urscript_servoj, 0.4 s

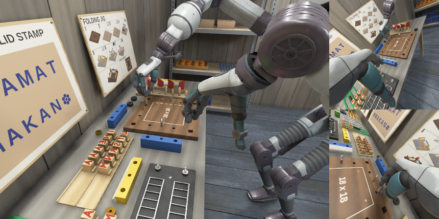R joints -16 145 35 101 86 -21 45, 847 -152 91, 7 3 -100, 90 42 8, 0, tips 22 47 153, 34 66 155, 9 68 155. L joints 111 67 -54 102 105 -80 -25, 712 338 212, 0 0 -100, -50 86 0, 119, tips 22 14 152, 30 -130 154, 6 -130 154. Torso joints 289. Camera 893 695 479, -14 -86 -50, -99 15 1
servoj([-0.2801, 2.5387, 0.6120, 1.7674, 1.4951, -0.3667, 0.7901]) # right
rq_move(255) # right
set_thumb([0.022, 0.047, 0.153]) # right
set_index([0.034, 0.066, 0.155]) # right
set_middle([0.009, 0.068, 0.155]) # right
servoj([1.9459, 1.1641, -0.9509, 1.7756, 1.8281, -1.3906, -0.4358]) # left
rq_move(0) # left
set_thumb([0.022, 0.014, 0.152]) # left
set_index([0.030, -0.130, 0.154]) # left
set_middle([0.006, -0.130, 0.154]) # left
set_torso([0.289])

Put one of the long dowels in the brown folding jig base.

servoj([-0.3336, 2.4951, 0.6848, 1.7656, 1.4411, -0.4194, 0.7930]) # right
set_thumb([0.022, 0.052, 0.151]) # right
set_index([0.033, 0.063, 0.154]) # right
set_middle([0.009, 0.066, 0.153]) # right
